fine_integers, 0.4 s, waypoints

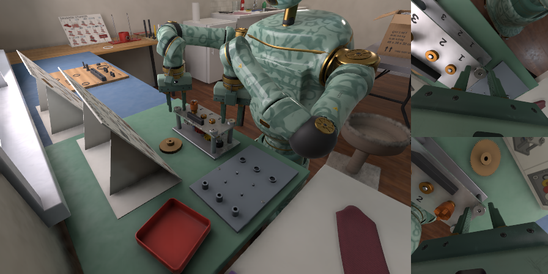R 524 -112 104, 1 0 -100, 93 -36 1, 39. L 414 66 104, 0 0 -100, -65 76 -1, 39. Base. Camera 791 510 461, -43 -68 -59, -84 53 -1
52411,-11250,10359,25848,17709,74,3912,41429,6586,10356,-10884,29450,-82,3920,0,0,0

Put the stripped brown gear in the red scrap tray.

52341,-11634,13333,25701,17935,50,3912,41668,6483,13460,-11501,29216,-84,3920,-2,-5,-2
